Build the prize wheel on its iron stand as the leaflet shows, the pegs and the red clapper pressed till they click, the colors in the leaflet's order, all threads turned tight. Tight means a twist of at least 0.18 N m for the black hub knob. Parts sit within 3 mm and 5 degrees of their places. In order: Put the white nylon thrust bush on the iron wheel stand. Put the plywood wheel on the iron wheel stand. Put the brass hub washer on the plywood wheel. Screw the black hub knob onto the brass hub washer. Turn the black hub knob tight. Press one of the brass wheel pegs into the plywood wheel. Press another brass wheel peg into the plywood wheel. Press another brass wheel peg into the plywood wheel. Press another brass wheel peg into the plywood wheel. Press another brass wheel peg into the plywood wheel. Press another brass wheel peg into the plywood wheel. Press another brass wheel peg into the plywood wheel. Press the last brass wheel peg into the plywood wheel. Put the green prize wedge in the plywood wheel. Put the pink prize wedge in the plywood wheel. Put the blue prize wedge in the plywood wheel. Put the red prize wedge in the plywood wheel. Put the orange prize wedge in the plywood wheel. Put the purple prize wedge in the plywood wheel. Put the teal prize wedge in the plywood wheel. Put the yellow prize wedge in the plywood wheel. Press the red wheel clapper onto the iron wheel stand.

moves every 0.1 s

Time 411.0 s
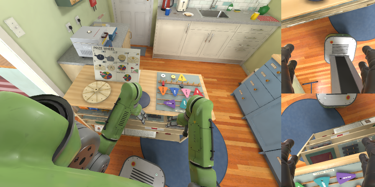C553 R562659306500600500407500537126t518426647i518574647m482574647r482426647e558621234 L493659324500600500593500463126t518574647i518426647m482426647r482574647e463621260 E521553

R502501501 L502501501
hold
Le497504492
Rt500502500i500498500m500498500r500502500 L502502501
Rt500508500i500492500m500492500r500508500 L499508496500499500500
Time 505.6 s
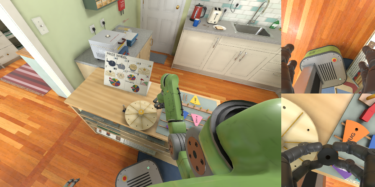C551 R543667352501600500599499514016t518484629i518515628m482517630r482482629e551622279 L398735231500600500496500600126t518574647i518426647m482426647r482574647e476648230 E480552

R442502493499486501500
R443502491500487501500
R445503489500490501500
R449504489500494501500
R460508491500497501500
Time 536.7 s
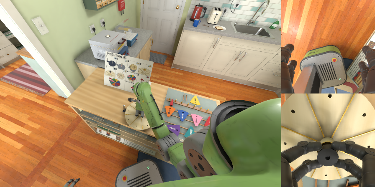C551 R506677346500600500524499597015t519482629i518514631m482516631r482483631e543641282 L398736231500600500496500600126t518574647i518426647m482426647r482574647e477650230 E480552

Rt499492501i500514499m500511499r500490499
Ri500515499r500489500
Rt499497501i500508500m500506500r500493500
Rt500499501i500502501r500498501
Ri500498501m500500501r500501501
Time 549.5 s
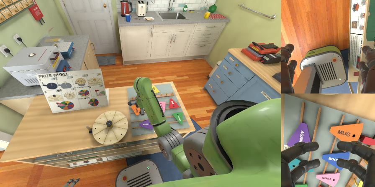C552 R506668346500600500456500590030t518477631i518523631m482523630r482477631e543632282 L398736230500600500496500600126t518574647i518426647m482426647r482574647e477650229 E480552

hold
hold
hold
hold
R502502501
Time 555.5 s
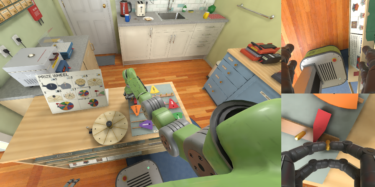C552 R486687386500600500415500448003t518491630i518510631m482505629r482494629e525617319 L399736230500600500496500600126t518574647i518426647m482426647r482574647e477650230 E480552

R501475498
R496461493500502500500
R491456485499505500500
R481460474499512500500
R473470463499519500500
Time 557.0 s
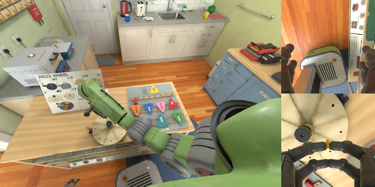C551 R441665332500600501415500553003t518491630i518509631m482505629r482494629e510622293 L399736231500600500496500600126t518574647i518426647m482426647r482574647e478650230 E480552

R471516459499515501500
R476525466499508501500
R487528478
R496524490500501501500
R502515498
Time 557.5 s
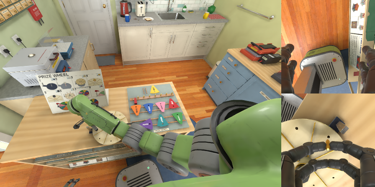C551 R432676320500600500422500562003t518491630i518509631m482505629r482494629e506626288 L399736231500600500496500600126t518574647i518426647m482426647r482574647e478650230 E480552

hold
hold
R503500499
hold
Rt500510494i500482487
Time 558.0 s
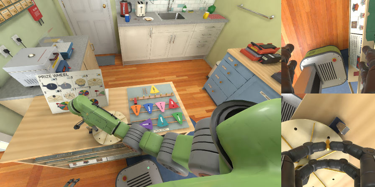C551 R432676320500600500422500562003t518491630i518509631m482505629r482494629e506627288 L399736231500600500496500600126t518574647i518426647m482426647r482574647e478650230 E480552

R503503500
R502508500
R502510500
R502509500
R503508500
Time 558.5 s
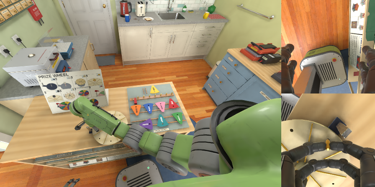C551 R432680320500600500422500562003t518491630i518509631m482505629r482494629e506628288 L399736231500600500496500600126t518574647i518426647m482426647r482574647e478650230 E480552

R503507499
R504507499
R504507499
R504508499
R504509499
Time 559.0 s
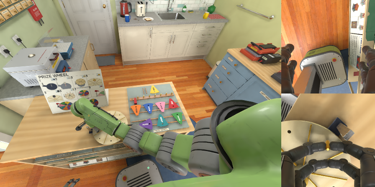C551 R431683321499600500422499562003t518490630i518509630m482505629r482494629e506629288 L398736231500600500496500600126t518574647i518426647m482426647r482574647e477650230 E480552

R504511499
R505512499
R505511499
R505508499i500483490
hold
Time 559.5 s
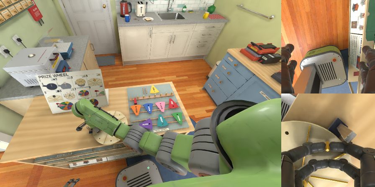C551 R431684321499600500422499562003t518490629i518509629m482505629r482494629e506629288 L398736231500600500496500600126t518574647i518426647m482426647r482574647e477650230 E480552

hold
R504504499
R504501499
R504499500
R503497500t500508496i500487493m500489493r500512493
R503497499t500503499i500495498m500496498r500504498
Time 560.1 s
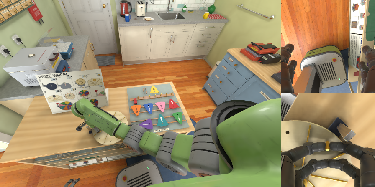C551 R432683320499600500422500562003t518490630i518509630m482505629r482494629e506629288 L399736231500600500496500600126t518574647i518426647m482426647r482574647e478650230 E480552

Rt500499499i500500499m500501500r500499500
R503499499t500498499i500501499
Rt500498499i500502499m500502500r500498500
Rt500498500i500502500m500502500r500498500
Rt500494500i500506500m500507500r500493500
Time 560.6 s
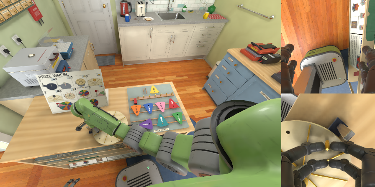C551 R432683320500600500422500562009t518487630i518511629m482508630r482491630e506629288 L399736231500600500496500600126t518574647i518426647m482426647r482574647e478650230 E480552

Rm500509500r500492500
Rt500497501i500504501m500508501r500493501
Ri500502501
hold
Rr500499500
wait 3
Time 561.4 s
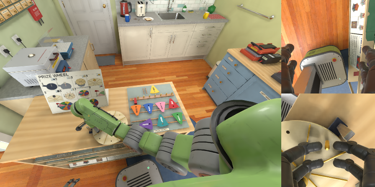C551 R432683320500600500422500562017t518483631i518516630m482516631r482483630e506629288 L399736231500600500496500600126t518574647i518426647m482426647r482574647e478650230 E480552

R503489500
R505477502
R516471513500499500500
R528473525500496499500
R537481536500488499500e501483513 Le481505502
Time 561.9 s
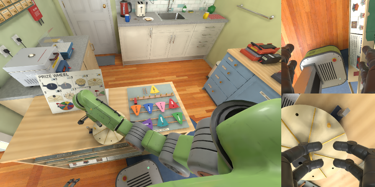C551 R438671327499600501419499558017t518483631i518516630m482517631r482483630e508627290 L399736231500600500496500600126t518574647i518426647m482426647r482574647e478650230 E480552

R541489541500479499500
R543497542499472499500
R543499542500468499500
R543501542500466499500
R542501542500465500500
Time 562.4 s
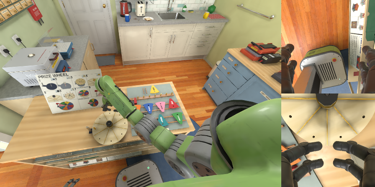C551 R459669349499600500400499508017t518483631i518516630m482517631r482483630e518623297 L399736230500600500496500600126t518574647i518426647m482426647r482574647e477650230 E480552

R542501542500464500500
R542500542501465499500
R542500542501465499500
R542500542501465500500
R542502541500467500500
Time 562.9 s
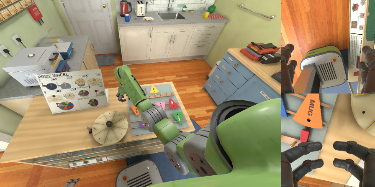C551 R480669371499600500415499447017t518483631i518516630m482517631r482483630e525618307 L398736230500600500496500600126t518574647i518426647m482426647r482574647e477650230 E480552

R542503540500471499500
R539511538501480499500
R534518534501489500500e500492518
R523523522501495500500e497497512
R512521510e493500504
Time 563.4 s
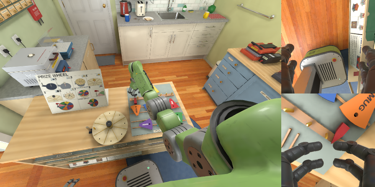C552 R496676387500600499432499427017t518483631i518516630m482517631r482483630e531614318 L398735230500600500496500600126t518574647i518426647m482426647r482574647e477650229 E480552

R504514502
R501505500
hold
hold
hold
hold
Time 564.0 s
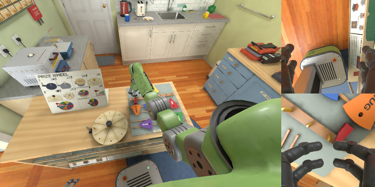C551 R497678388500600500431500427017t518483631i518516630m482517631r482483630e531615318 L398735230500600500496500600126t518574647i518426647m482426647r482574647e477650230 E480552

R501502500
hold
hold
hold
R501509499
R501517499
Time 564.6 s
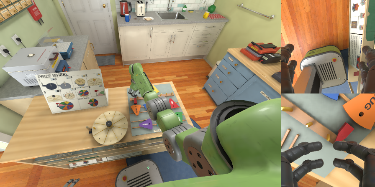C551 R497679388500600500431500427017t518483631i518516630m482517631r482483630e531615318 L398735230500600500496500600126t518574647i518426647m482426647r482574647e477650230 E480552

R501519499
R501515500
R501512500
R501510499
R501507499
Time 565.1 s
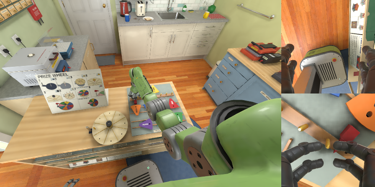C552 R496687388500600500431500427017t518483631i518516630m482517631r482483630e531618318 L398735230500600500496500600126t518574647i518426647m482426647r482574647e477650230 E480552

hold
hold
Rt500503500i500497500m500497500r500503500
Rt500506500i500495500m500495500r500505500
Rm500495500
Rt500504500i500495500m500495500r500505500
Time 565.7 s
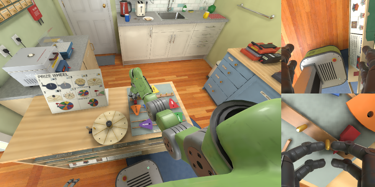C551 R496687388500600500431500427008t518488631i518512630m482512631r482487630e531618318 L398735230500600500496500600126t518574647i518426647m482426647r482574647e477650230 E480552

Rt500503500i500495500m500495500r500505500
Rt500503500i500495500m500495500r500505500
Rt500498499i500501500m500495500r500505500
Rt500498499i500501499m500495500r500505500
Rt500504497i500493496m500495497r500505497
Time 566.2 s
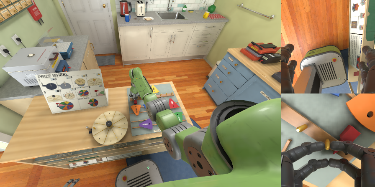C551 R496687388500600500431500427008t518487631i518511631m482507631r482493631e531618318 L398735230500600500496500600126t518574647i518426647m482426647r482574647e477650230 E480552

Rt500510495i500486492m500489492r500510492
Rt500513493i500481489m500485488r500515488
Ri500483490
Rr500514491
Rt500512493i500483489
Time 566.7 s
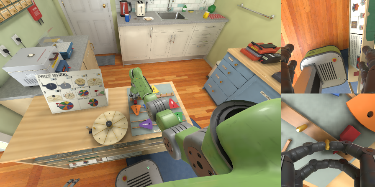C551 R496687388500600500431500427003t518490630i518509630m482505629r482495629e531618318 L398735230500600500496500600126t518574647i518426647m482426647r482574647e477650230 E480552

hold
hold
R502489500
R501476499
R495462495
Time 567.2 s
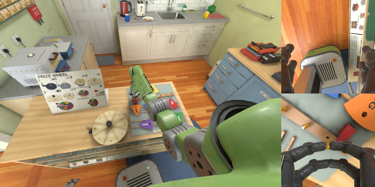C552 R496681387500600500431500427003t518490631i518509630m482505629r482495629e531617318 L398735230500600500496500600126t518574647i518426647m482426647r482574647e477650229 E480552

R487456489
R476459482
R466470474
R459482468
R456490466
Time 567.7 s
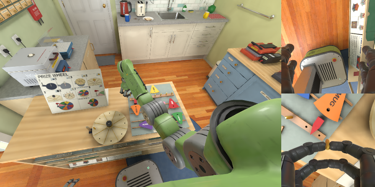C551 R482665378500600501431500427003t518490631i518509630m482505629r482495629e525613312 L398735230500600500496500600126t518574647i518426647m482426647r482574647e477650230 E480552

R455496465
R455499465
R455501465
R456501465499499501500
R456501465e465490489
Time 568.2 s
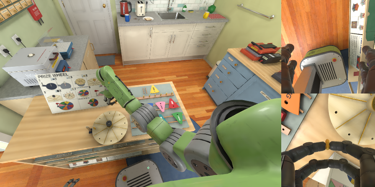C551 R455664358500600500432500427003t518490631i518509630m482505629r482495629e515613305 L399735230500600500496500600126t518574647i518426647m482426647r482574647e478650230 E480552

R456501465e463487489
R457501465
R458505465
R463516469
R471526475
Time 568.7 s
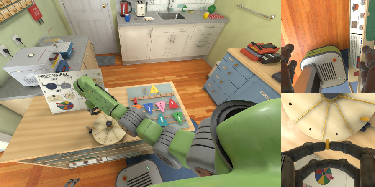C551 R434667343500600500432500427003t518490631i518509630m482505629r482495629e502611300 L399735231500600500496500600126t518574647i518426647m482426647r482574647e478650230 E480552

R484529484
R495524492
R502514497
hold
hold
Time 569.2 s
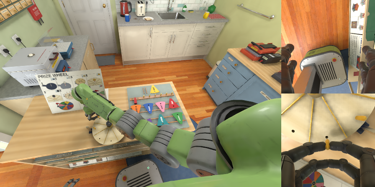C551 R429676338500600499432500427003t518490631i518509630m482505629r482495629e499614298 L399735230500600500496500600126t518574647i518426647m482426647r482574647e478650230 E480552

hold
hold
hold
R504505499
R505509499
R505510499
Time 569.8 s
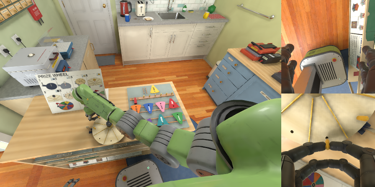C551 R429678338500600499432499427003t518490631i518509630m482505629r482495629e500615298 L399735230500600500496500600126t518574647i518426647m482426647r482574647e478650230 E480552

R504508499
R504507499
R504507498
R504506499
R505507499
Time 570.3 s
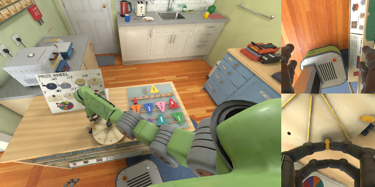C551 R429681339500600500432499427003t518490630i518509630m482505629r482495629e499615299 L399735231500600500496500600126t518574647i518426647m482426647r482574647e478650230 E480552

R505509498
R506511498
R506512498
R506512498
hold
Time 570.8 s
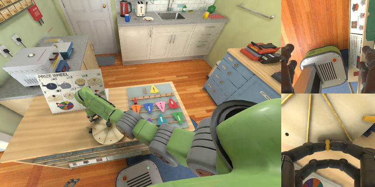C551 R428683339499600500432499427003t518490630i518509629m482505629r482495629e499616299 L398735231500600500496500600126t518574647i518426647m482426647r482574647e477650230 E480552

R506509497
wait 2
R505505498
R505502498
R505499498
R504496499t500508495i500486492m500489493r500511493
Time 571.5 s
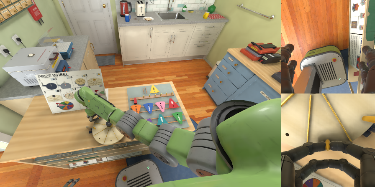C551 R429683339500600499432499427003t518491630i518509630m482505629r482495629e499616299 L399735231500600500496500600126t518574647i518426647m482426647r482574647e478650230 E480552

R504496499t500503498i500495498m500496498r500504498
Rt500499500i500500499m500501500r500499500
Rt500498500i500501500
Rt500498500i500502500m500502500r500498500
Rt500498499i500502499m500502499r500498499
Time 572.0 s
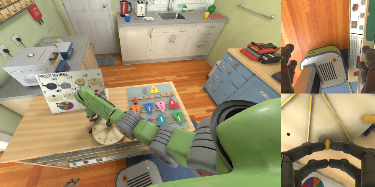C551 R429682339500600500432499427007t518488631i518511631m482507630r482493629e500616299 L399735230500600500496500600126t518574647i518426647m482426647r482574647e478650230 E480552

Rt500494500i500506499m500507500r500493500
Ri500506500m500508501r500492501
Rt500497500i500504500m500508501
Ri500502501m500505501r500495501
hold
hold
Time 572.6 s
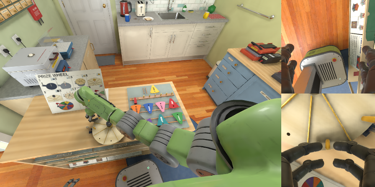C551 R429682339500600500432499427017t518483630i518517630m482516630r482484630e500616299 L399735230500600500496500600126t518574647i518426647m482426647r482574647e478650230 E480552

hold
hold
hold
R504500498
R504499498
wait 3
R504490498
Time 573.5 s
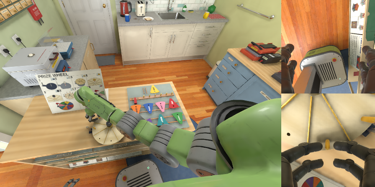C551 R429682339500600500432499427018t518483630i518517631m482517630r482483630e500616299 L399735230500600500496500600126t518574647i518426647m482426647r482574647e478650230 E480552

R506479500
R516472507
R529474516
R539481523500501499500
R545489527500503499500
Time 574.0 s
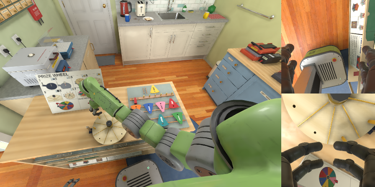C551 R438670344499600500432500427018t518483630i518517631m482517630r482483630e506615300 L399735231500600500496500600126t518574647i518426647m482426647r482574647e478650230 E480552

R548496529500504499500
R548499530499505500500e509494509 Le480504503
R548501530499506499500
R548501529500506499500
R547501528500506499500
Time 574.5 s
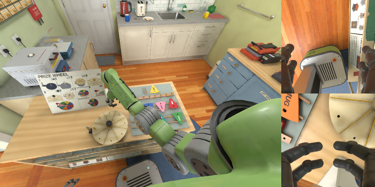C551 R462668360499600500425499433018t518483630i518517631m482517630r482483630e518616304 L399735230500600500496500600126t518574647i518426647m482426647r482574647e478650230 E480552

R547501528500506500500
R547501529500506500500
R547501529500506499500
R547501529500506499500
R547501529501506499500
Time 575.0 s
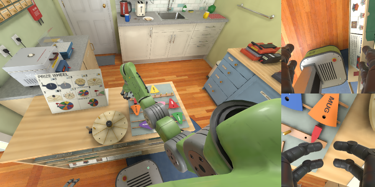C551 R488668376499600499418499443018t518483630i518517631m482517630r482483630e528617310 L398735230500600500496500600126t518574647i518426647m482426647r482574647e477650230 E480552

R547502529501505500500
R546505528500504500500
R542512526500503500500
R536519522
R524523514
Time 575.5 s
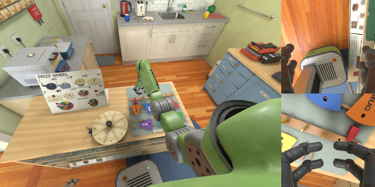C551 R507673389499600499415499448018t518483630i518517631m482517630r482483630e536616317 L398735230500600500496500600126t518574647i518426647m482426647r482574647e477650230 E480552

R511520506
R503513501
hold
hold
hold
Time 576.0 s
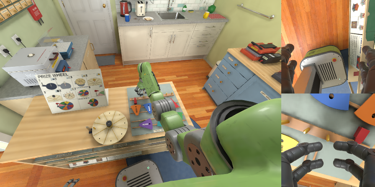C551 R510678390499600500415499448018t518483630i518517631m482517630r482483630e537618318 L398735230500600500496500600126t518574647i518426647m482426647r482574647e477650230 E480552

hold
hold
R501502501
hold
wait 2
R500509500
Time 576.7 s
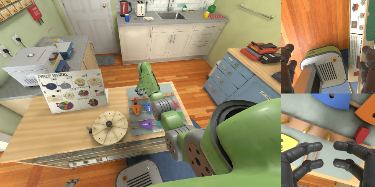C552 R510678391499600500415499447018t518483630i518517631m482517630r482483630e537618318 L398735230500600500496500600126t518574647i518426647m482426647r482574647e477650230 E480552

R500517500
R501519500
R501515500
R501513500
R501510500
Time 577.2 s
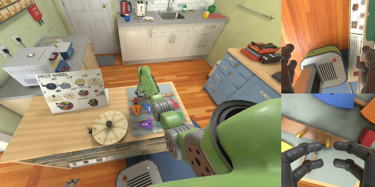C552 R510686391499600500415499447018t518483630i518517631m482517630r482483630e537620318 L398735230500600500496500600126t518574647i518426647m482426647r482574647e477650230 E480552

R501507500
hold
hold
Rt500504500i500497500m500498500r500502500
Rt500506500i500495500m500495500r500504500
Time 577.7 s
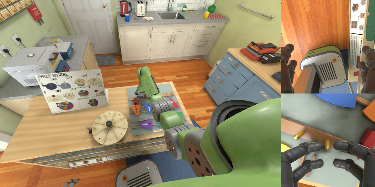C552 R510687391499600500415499447015t518485630i518516631m482516630r482484630e537621319 L398735230500600500496500600126t518574647i518426647m482426647r482574647e477650230 E480552

Ri500495500
Ri500495500m500495500r500504500
Rt500502500i500495500m500495500r500504500
Rt500502501i500495500r500504501
Rt501498500i500500499m500495500r500504500
